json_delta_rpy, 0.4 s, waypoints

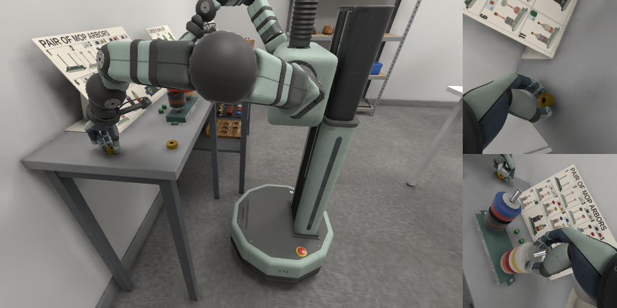R 444 -55 967, 0 0 -100, 90 43 0, 30, tips 13 18 104, 20 61 105, 5 61 105, -8 36 47. L 555 304 835, -1 1 -100, -91 42 1, 25, tips 13 -20 104, 20 -57 105, 5 -57 105, -8 -34 53. Base. Camera 177 740 1150, 9 -81 -57, -99 -11 0

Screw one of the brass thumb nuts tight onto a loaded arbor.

{"right": {"position": {"x": 0.2, "y": -0.2, "z": -0.5}, "grip": 0.19, "thumb": {"thumb_x": 0.0, "thumb_y": 4.5, "thumb_z": -0.5}, "index": {"index_x": -0.5, "index_y": -2.0, "index_z": 0.0}, "middle": {"middle_x": 0.0, "middle_y": -2.5, "middle_z": -0.5}, "ring": {"ring_x": 0.0, "ring_y": -0.7, "ring_z": 0.6}}, "left": {"position": {"x": -0.5, "y": -0.8, "z": 3.8}, "grip": 0.12, "thumb": {"thumb_x": 0.9, "thumb_y": -10.3, "thumb_z": -1.5}, "index": {"index_x": -1.0, "index_y": 6.5, "index_z": -0.8}, "middle": {"middle_x": 0.0, "middle_y": 4.4, "middle_z": -1.1}, "ring": {"ring_x": 0.0, "ring_y": 0.0, "ring_z": -1.9}}}
